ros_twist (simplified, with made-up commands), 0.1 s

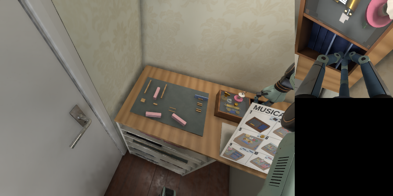R 632 -206 56, -6 2 -100, 100 -3 -6, 1, tips 0 -9 146, 6 6 145, -6 6 146. Base. Camera 40 236 699, 54 20 -82, 36 -93 0

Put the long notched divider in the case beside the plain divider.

twist: {linear: {x: 0.000, y: 0.000, z: -0.018}, angular: {x: 0.00, y: 0.00, z: 0.00}}
gripper: {position: 0.000}
thumb: {thumb_x: 0.000, thumb_y: 0.000, thumb_z: 0.000}
index: {index_x: 0.000, index_y: 0.000, index_z: 0.000}
middle: {middle_x: 0.000, middle_y: 0.000, middle_z: 0.000}
cmd_vel: {linear: {x: 0.000, y: 0.000}, angular: {z: 0.00}}
